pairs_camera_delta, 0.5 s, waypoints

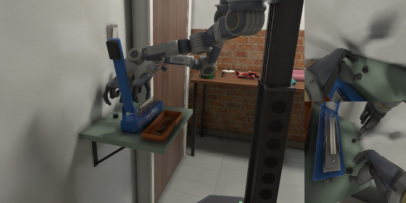R -56 -13 1389, 1 95 32, -84 18 -51, 48, tips 15 15 124, 24 78 126, 6 78 126, -10 40 66, -22 39 60. L -179 -2 1252, 1 95 31, 89 -15 43, 43, tips 15 -18 125, 23 -76 125, 7 -76 125, -10 -40 66, -22 -39 59. Base. Camera 477, -1 -95 -31

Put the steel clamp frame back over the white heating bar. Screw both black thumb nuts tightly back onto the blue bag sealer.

R: position x=+0 y=-1 z=+0 thumb thumb_x=+0 thumb_y=-1 thumb_z=+0 index index_x=+0 index_y=+1 index_z=+0 middle middle_x=+0 middle_y=+0 middle_z=+0 ring ring_x=+0 ring_y=+0 ring_z=+0 little little_x=+1 little_y=+0 little_z=+0 | L: position x=-2 y=+30 z=+12 rotation rx=+0.4 ry=-0.4 rz=+0.2 grip=-1 thumb thumb_x=+0 thumb_y=+0 thumb_z=+0 ring ring_x=+0 ring_y=+0 ring_z=+0 little little_x=+0 little_y=+0 little_z=+0 | base forward=+0 left=+0 turn_left=+0.0
